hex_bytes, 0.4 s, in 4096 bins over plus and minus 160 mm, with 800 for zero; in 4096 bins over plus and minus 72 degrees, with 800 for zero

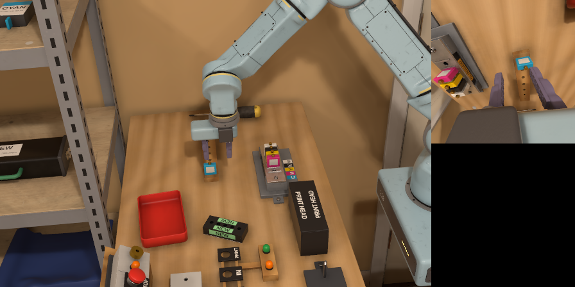R -27 815 1130, 0 100 1, -100 0 -5, 42. Base. Camera 1755, -4 57 82, 100 7 0

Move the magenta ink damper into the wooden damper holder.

89145773B80780E7FF6BE800800800
